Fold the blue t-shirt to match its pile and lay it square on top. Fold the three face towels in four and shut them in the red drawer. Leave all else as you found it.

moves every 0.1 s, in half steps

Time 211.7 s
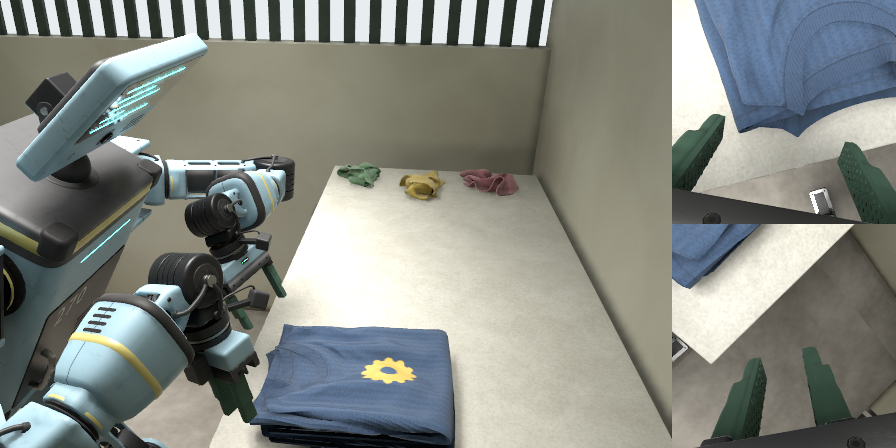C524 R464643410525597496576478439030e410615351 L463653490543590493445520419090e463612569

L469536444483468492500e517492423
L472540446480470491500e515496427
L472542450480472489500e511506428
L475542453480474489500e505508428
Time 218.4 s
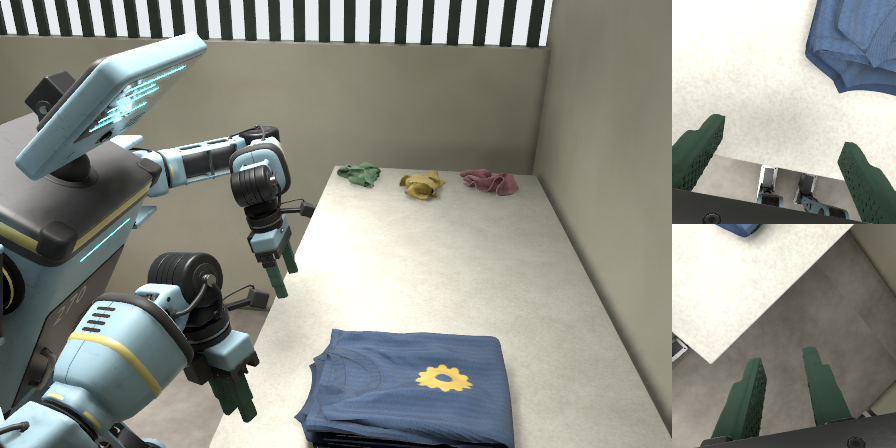C524 R464643410526597496576477439030e410615351 L474647510527596496486499401090e453599589

L520490550503500510500
L521494545501500508500
L518496542501500508500
L518498538501498508500
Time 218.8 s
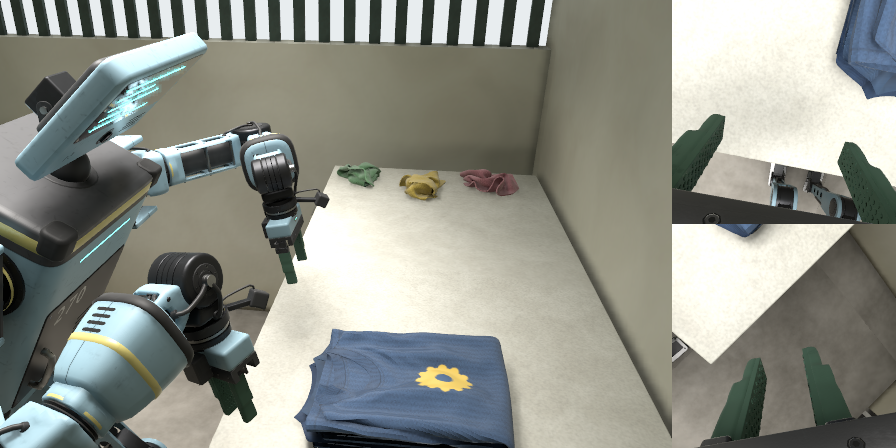C524 R464643410526597496576478439030e410615351 L478645520520598497485499401090e448600596

L511500523
L503500508
hold
hold
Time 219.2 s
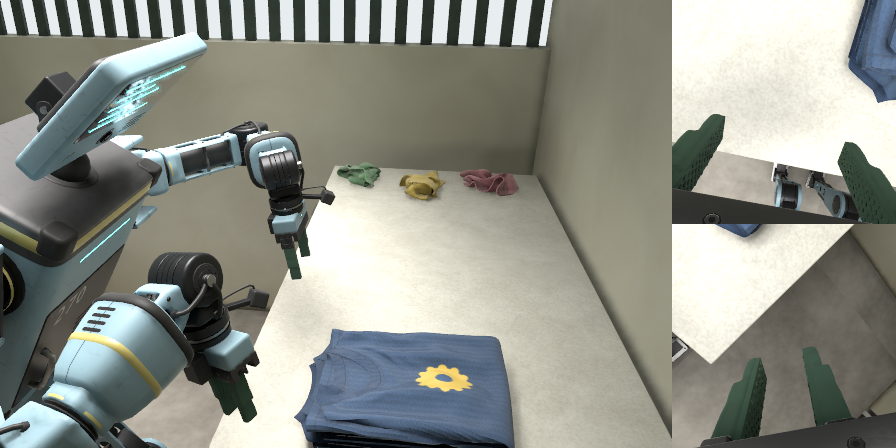C524 R464643410526597496576477439030e410615351 L479645524517598497486499401090e447600598

R495500497502506502514 L495500507502500502460
R489502492503514504500e491488493 L490500516502500502460
R484502488503518506500e486480488 L485500520501500504460
R480502489503520506500e489484492 L482502525501500506472
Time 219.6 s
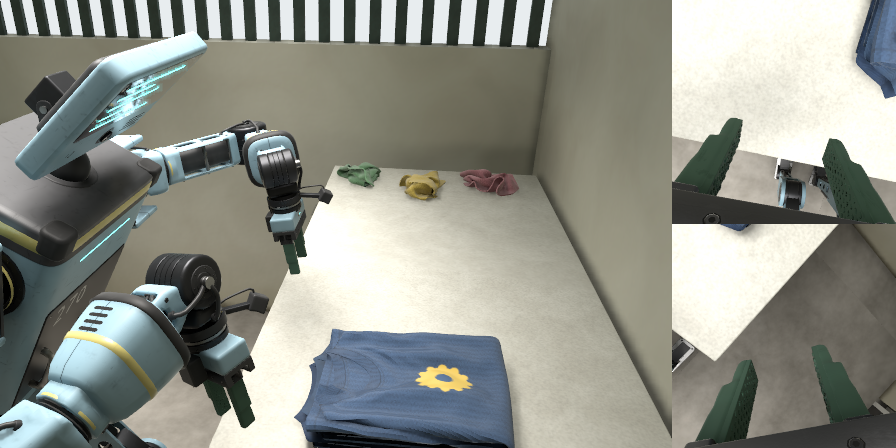C524 R462643409523597496571480433044e409612349 L478645527516599498486500401058e445600600

R478504487505526507500 L478502530501500506500
R475502483505530509500 L476500532501500506500
R471504482505532509500 L473500536501500508500
R469504480507534509500 L470500541501500508500
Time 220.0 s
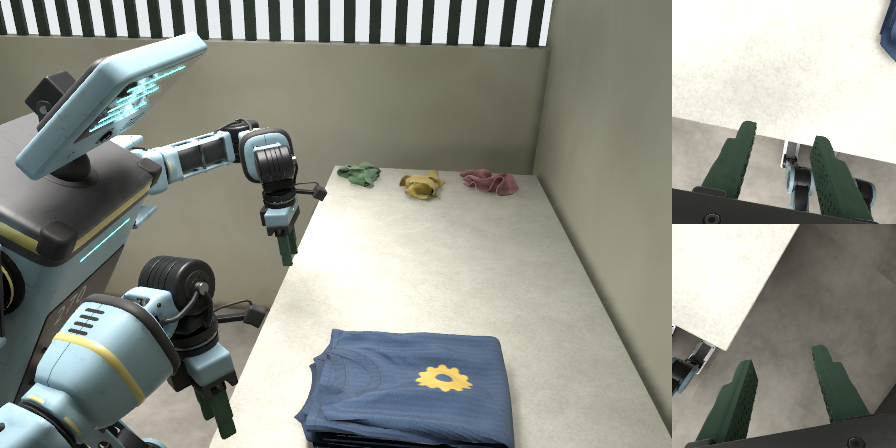C524 R456644405516599495556487418044e405612347 L472645534511599498486500401044e439600606

R469504480508536511500 L468500541501500508500
R469504480506536511500 L470500541501500508500
R471504482506534511500 L473500538501500508500
R473504484505530509500 L475500536501500508500
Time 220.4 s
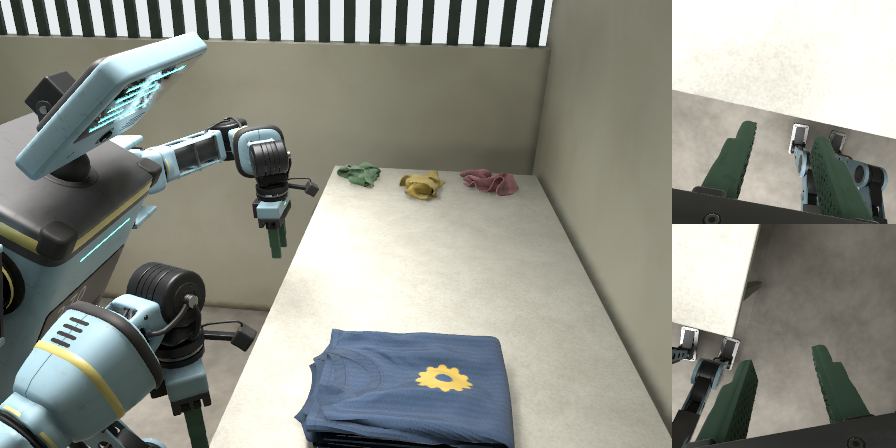C524 R449645401507600497533495406044e400612344 L466645543505600499486500401044e431601612

R478504485505526507500 L476500530501500508500
R482502489505522507500 L480500525501500506500
R484502490503518508500 L485500520503500504500
R487502492503516506500 L489500518503500504500
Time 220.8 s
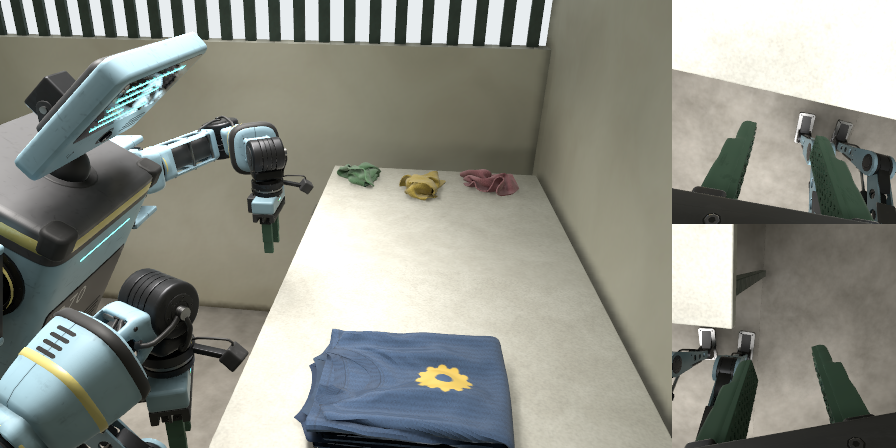C524 R445645399501600499516499401044e396612343 L461645548501600500486500401044e426602616

L494500511
R498500498
hold
hold
hold
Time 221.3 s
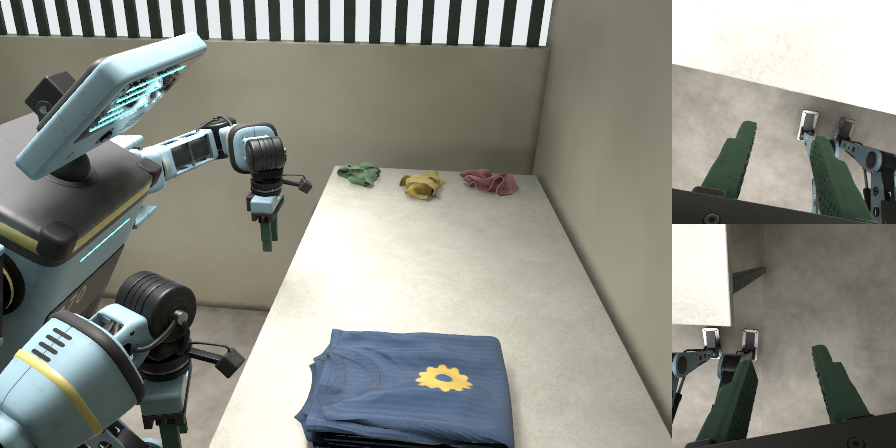C524 R444645398500600500512500401044e395612342 L460645550500600500486500401044e425602616

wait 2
B501502500
B502504501
B502506502
B502508502
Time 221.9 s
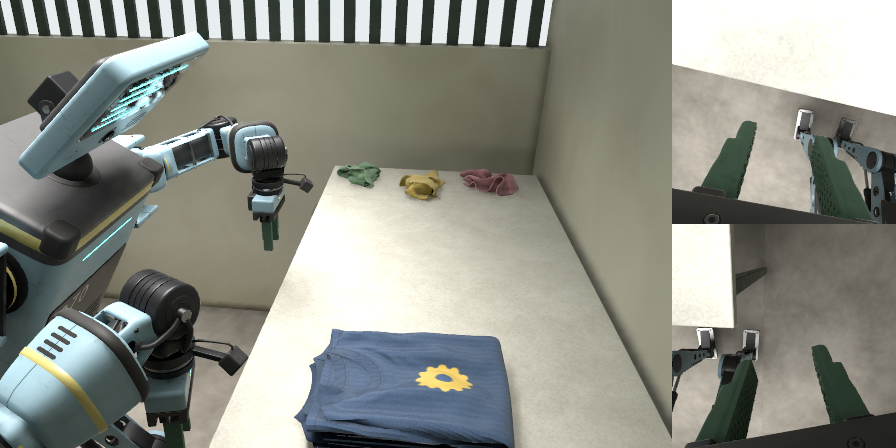C524 R445645400500600500513500401044e396612344 L461645551500600500486500401044e425602618

B502510503
B503512503
B503514504
B504516504
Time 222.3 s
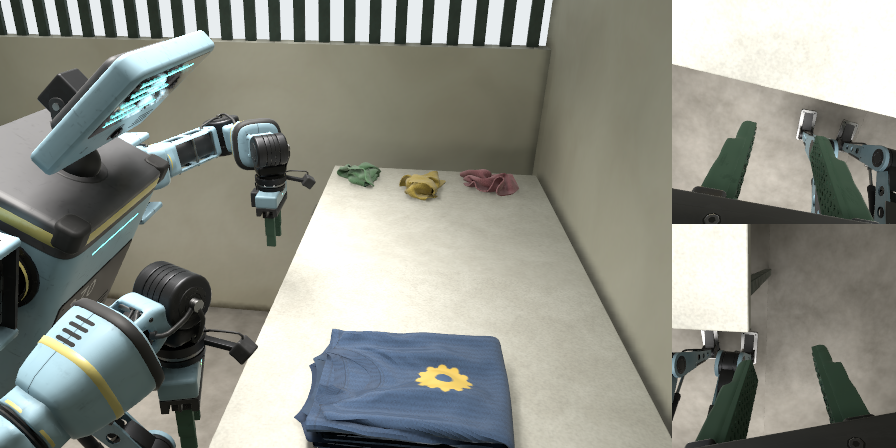C524 R447645404500600500514500401044e399612349 L462645556500600500487500401044e426602623

B504518505
B505520505
B505522506
B505523506
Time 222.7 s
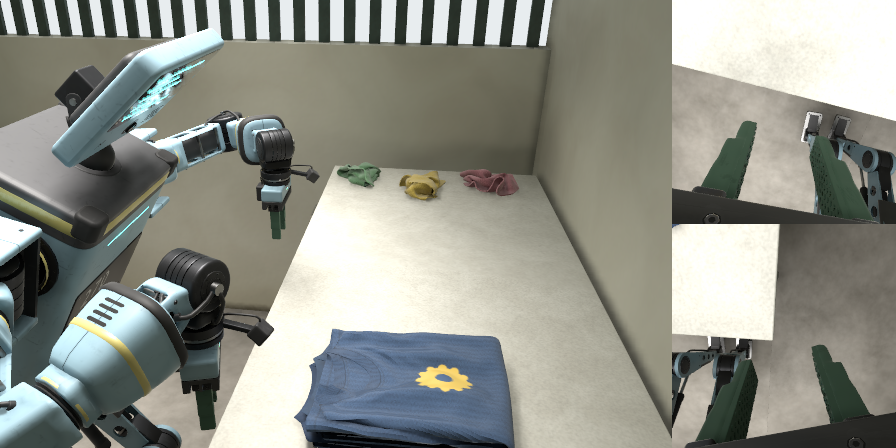C524 R452645413500600500515500401044e405612358 L464645566500600500488500401044e427602633

B506525506
B507526507
B507528508
B507529508
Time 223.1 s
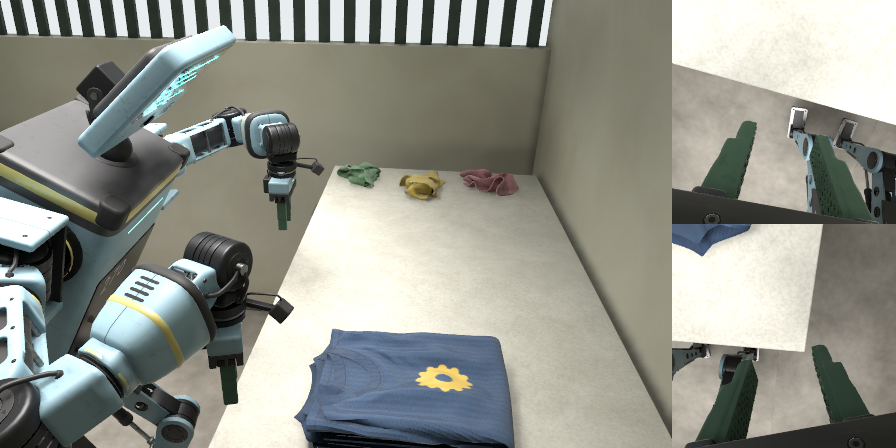C524 R458645428500600500517500402044e412612370 L467645580500600500491500400044e428602645

B507531508
B507532508
B508534509
B508535509
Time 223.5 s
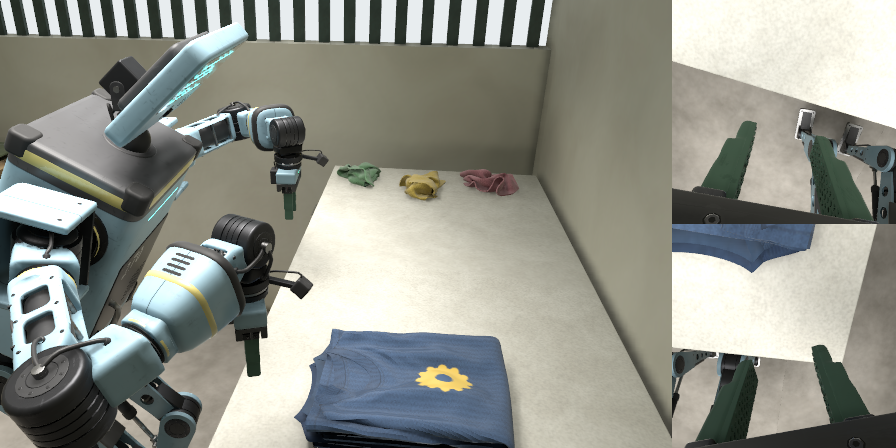C524 R465645444500600500520500402044e420612384 L470645596500600500493500400044e429602660

B508536509
B509536510
B509537510
B509538510
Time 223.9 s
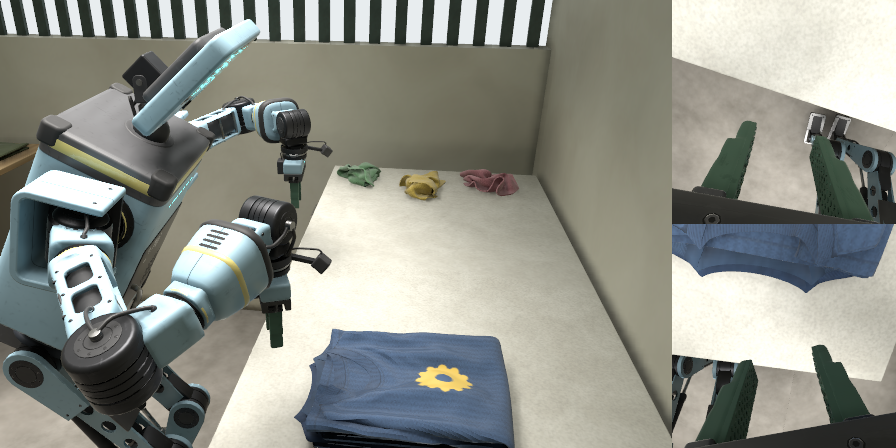C524 R471645460500600500522500403044e429612401 L472645612500600500496500400044e430602677

B509539510
B509540511
B509540511
B510540511
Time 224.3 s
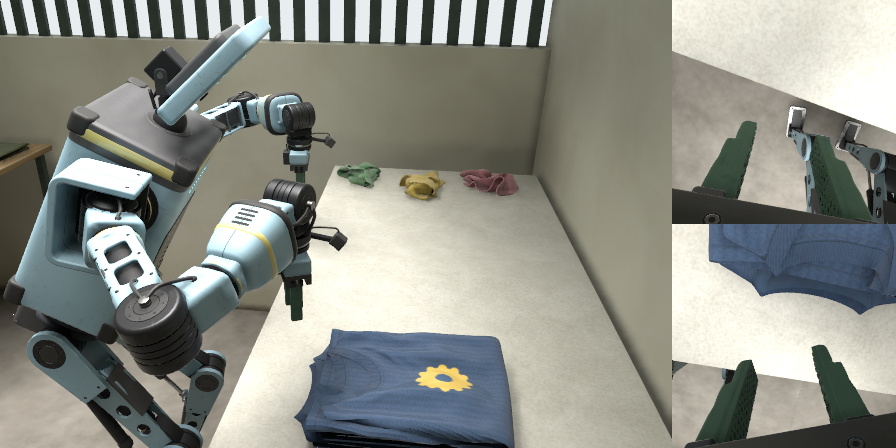C524 R479645482500600500526500403044e438612420 L475645635500600500499500400044e430602696

B510540510
B509541510
B509541511
L498500500 B510541511
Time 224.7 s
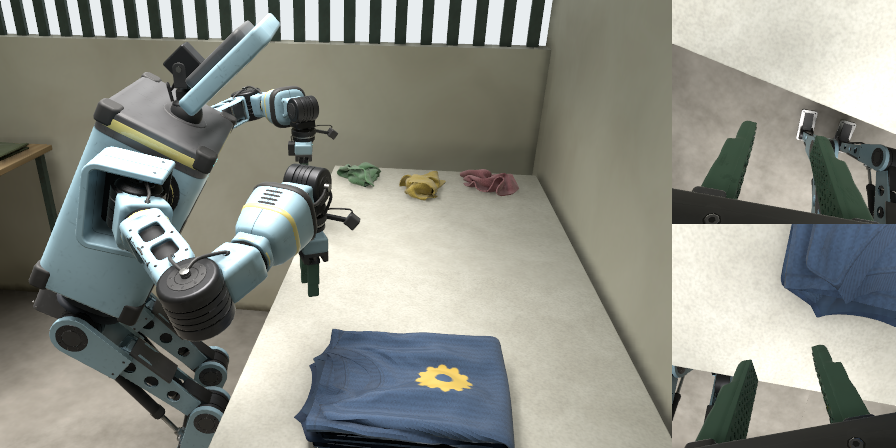C524 R486645503500600500529500404044e446612440 L476645656500600500502500400044e430602715

B510541511
B509540511
B509540511
B509540510
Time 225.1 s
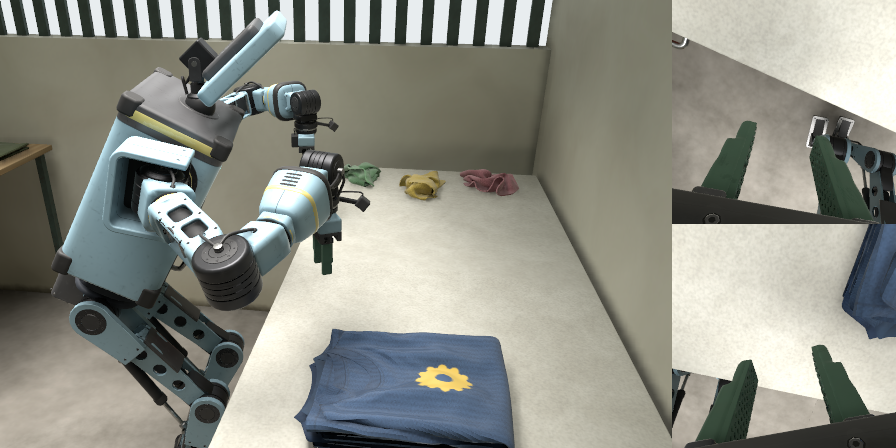C524 R492645524500600500532500405044e455612460 L477645676500600500506500400044e429602734

B509539510
B509538510
B509537510
B509537510
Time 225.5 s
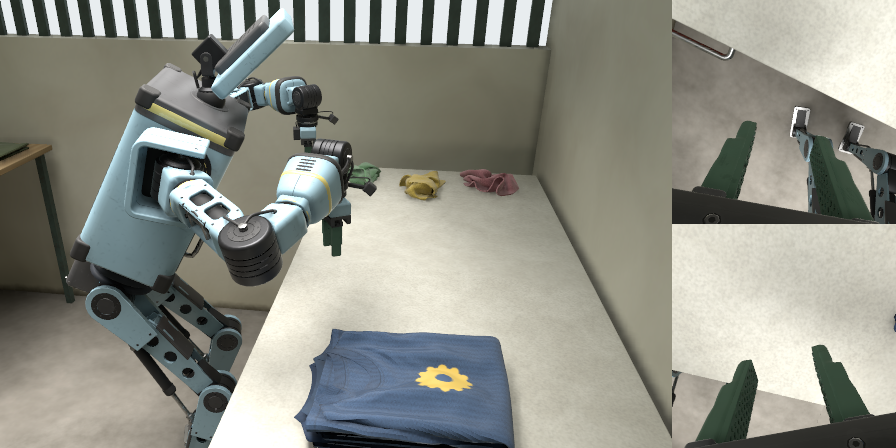C524 R496645542500600500535500406044e461612479 L478645693500600500508500400044e428602752

B509536510
B508535509
B508533508
B508532508
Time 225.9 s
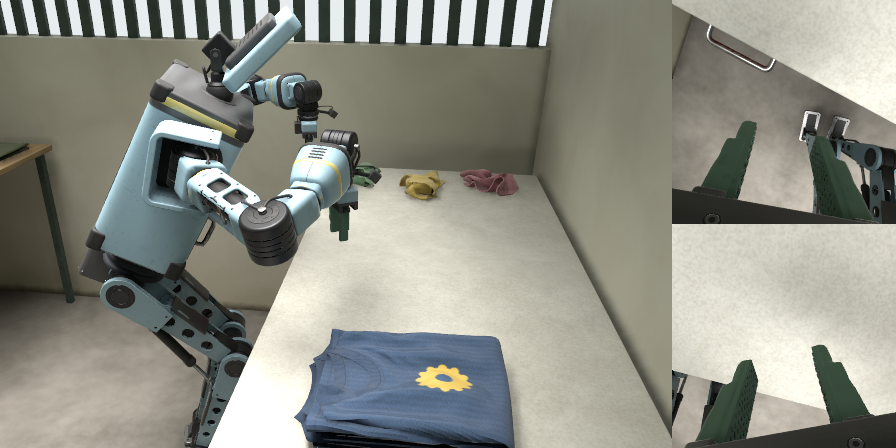C524 R501645563500600500538500407044e467612496 L477645714500600500512500401044e426602769

B507531509
B507530508
B507528507
B506527507
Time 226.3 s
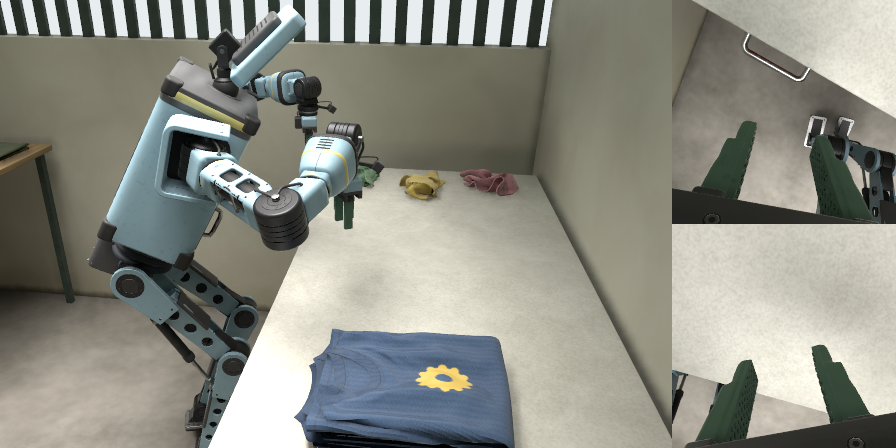C524 R504645579500600500540500408044e472612511 L477645729500600500514500401044e424602783

B506525507
B505523506
B505522506
B505520505
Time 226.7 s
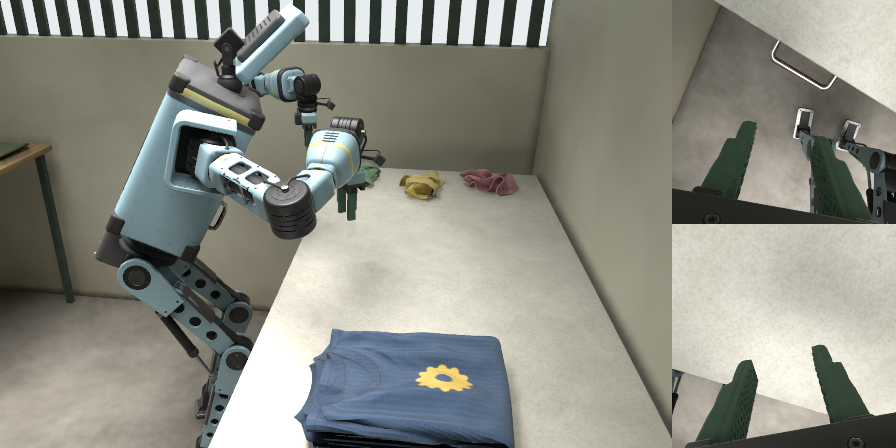C524 R505645590500600500541500409044e475612523 L476645740500600500516500401044e422602794

B505518505
B504516504
B503514504
B503512503
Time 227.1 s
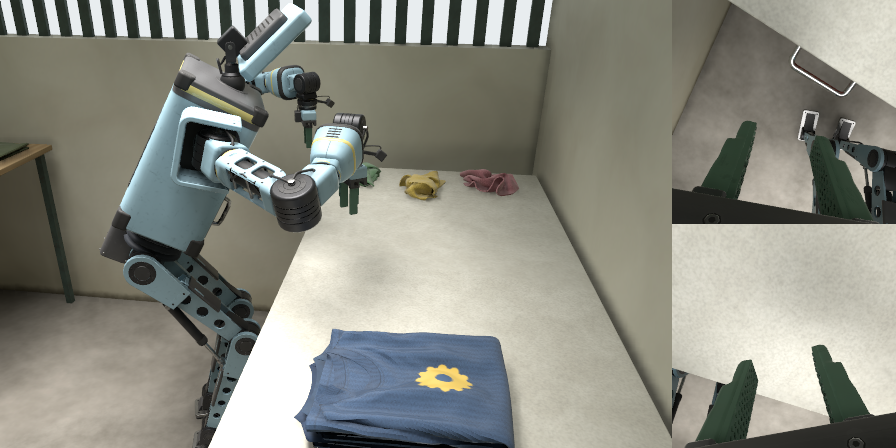C524 R507645600500600500543500410044e478612532 L475645750500600500517500401044e421602802

B502510503
B502508502
B502506502
B501504501
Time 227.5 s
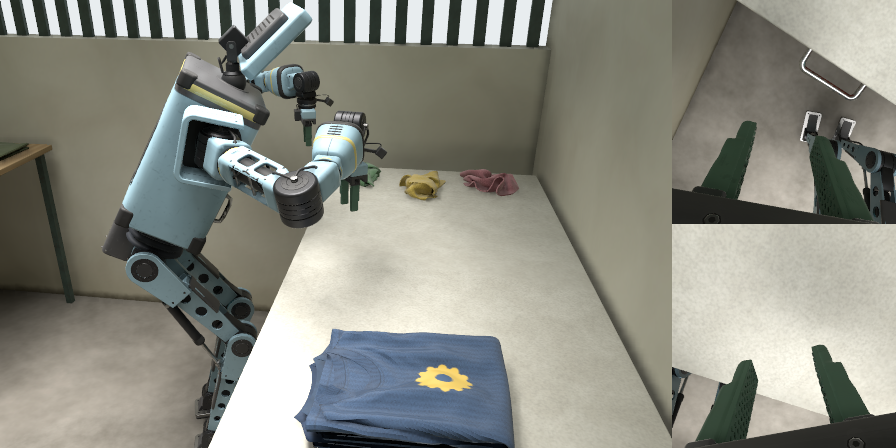C524 R508645605500600500543500410044e479612536 L475645754500600500518500402044e420602806

B500502500
hold
hold
hold
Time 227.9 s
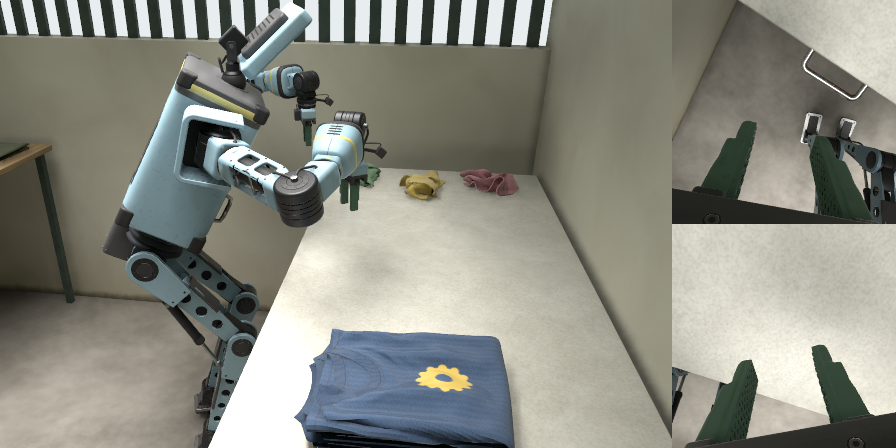C524 R508645605500600500543500410044e479612537 L475645754500600500518500402044e420602806

hold
hold
E503500
E520500
E545500
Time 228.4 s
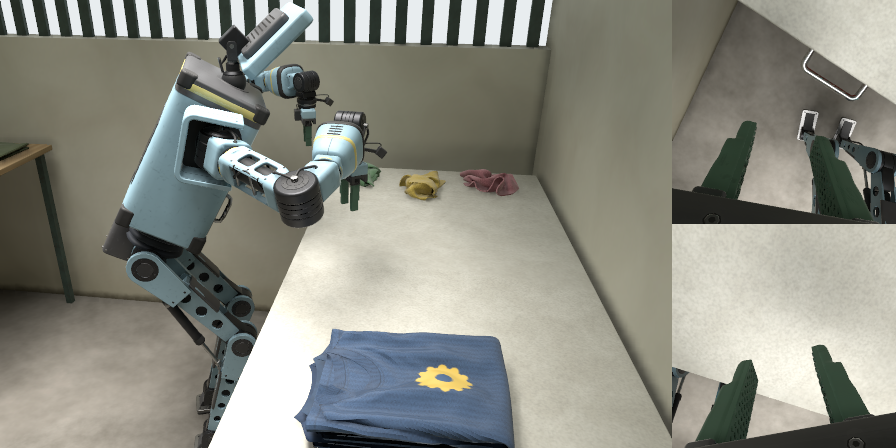C524 R508645605500600500543500410044e479612537 L475645754500600500518500402044e420602806

E566500
E567500
E547500
hold
